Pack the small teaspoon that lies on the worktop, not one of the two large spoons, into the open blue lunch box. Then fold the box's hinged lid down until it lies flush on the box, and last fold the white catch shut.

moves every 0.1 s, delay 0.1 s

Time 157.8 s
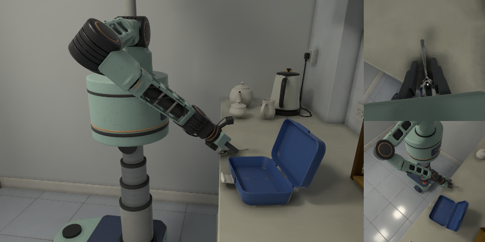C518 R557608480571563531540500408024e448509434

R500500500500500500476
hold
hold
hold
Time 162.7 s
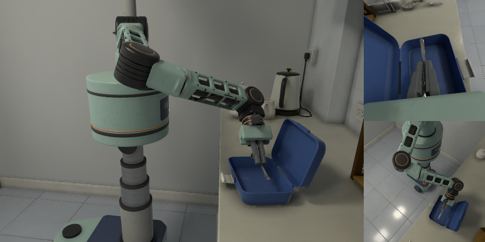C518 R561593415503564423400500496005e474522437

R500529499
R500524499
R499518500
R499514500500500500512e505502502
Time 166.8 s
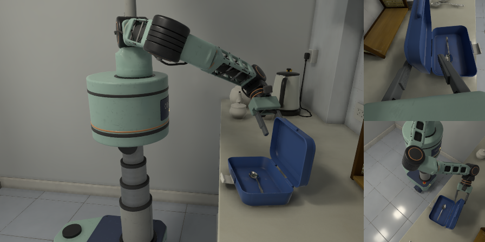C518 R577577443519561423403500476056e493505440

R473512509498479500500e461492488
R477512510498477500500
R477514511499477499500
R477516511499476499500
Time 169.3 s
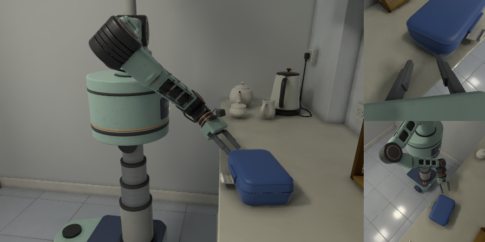C518 R549597455562557446434500425037e459506433

R455515461501493501493
R465515452501492501500
R474514446501492501494
R484512444501493501500
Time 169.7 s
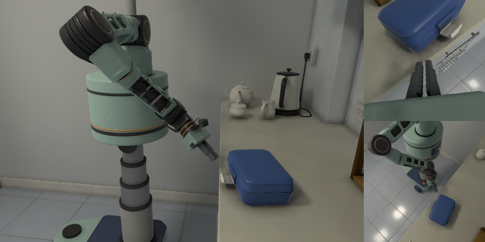C518 R535603443565558452440500420006e441500434

R489510448501494501500
R493507458501496501500
R496504470501497501500
R498502483
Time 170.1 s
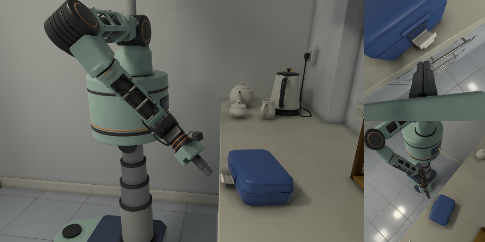C518 R531606425568560457447500415000e433496435

hold
hold
hold
hold
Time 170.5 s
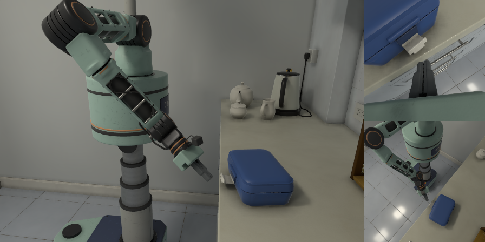C518 R530607421568560459448500415000e432496436

R505503499e509501498
R510505498e513503497
R515506497
R515504496
R514498497
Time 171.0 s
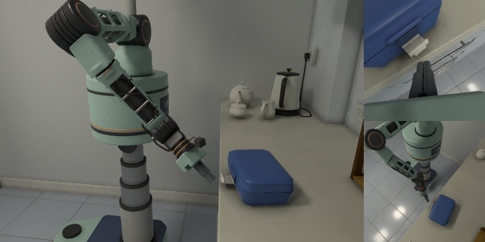C518 R533608420568560459448500415000e435497435

R513493498
R511488498
R509484499499500500500
R508484500
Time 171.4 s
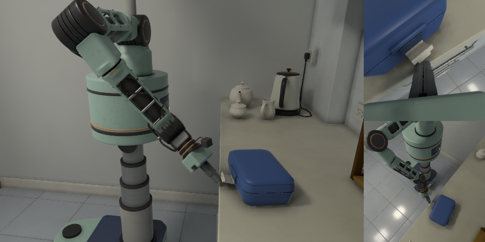C518 R537607420568560458448500415000e439496434

R509485501
R509488501
R508491501
R506495500
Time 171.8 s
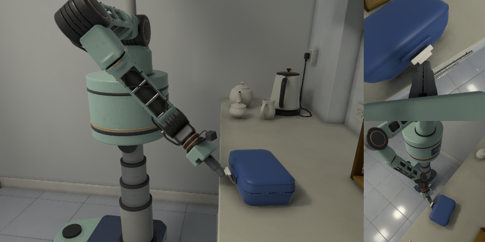C518 R540602420568560458448500415000e442491434

R503497500
hold
hold
hold
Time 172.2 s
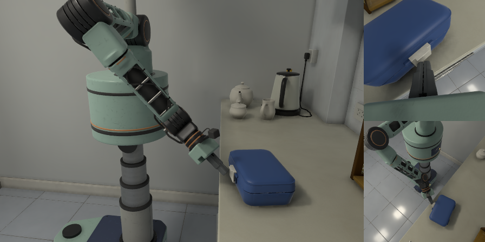C518 R542601420568560458448500415000e443490434

hold
R489493501500500500516
R479484504500500500540
R473467511500500500540
R476453519500500500540
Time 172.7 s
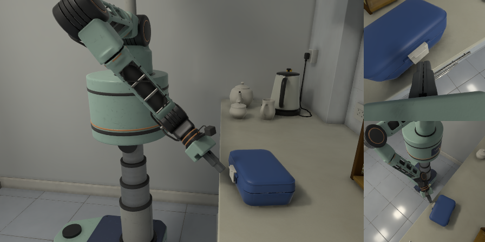C518 R538598420568560458448500415000e440488434

R481446524500500500540e486444514
R485447524500500500540
R488458520500500500540
R492469514500500500531
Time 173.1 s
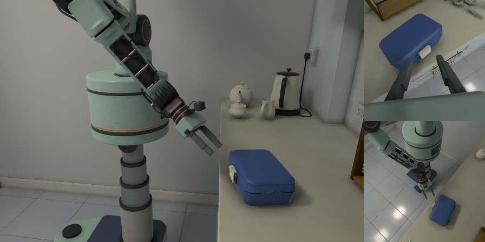C518 R531581427568560458448500415054e434472439

R496482508
hold
hold
hold
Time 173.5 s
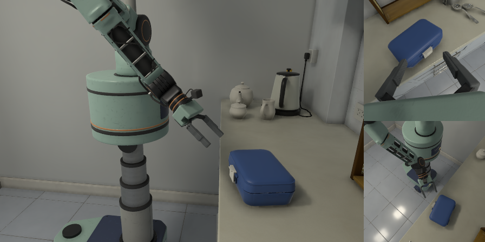C518 R530575430568560458448500415080e433464442

hold
hold
hold
hold
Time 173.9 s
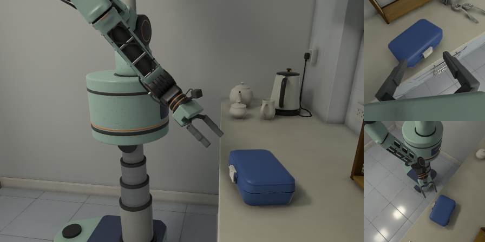C518 R530575430568560458448500415080e432464442

hold
hold
hold
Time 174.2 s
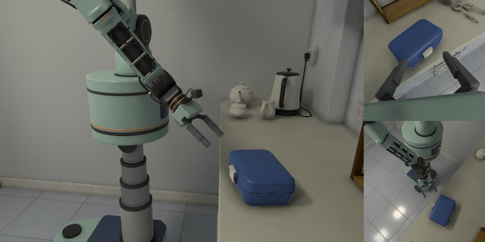C518 R530575430568560458448500415080e432464442

hold
hold
hold
hold
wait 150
done
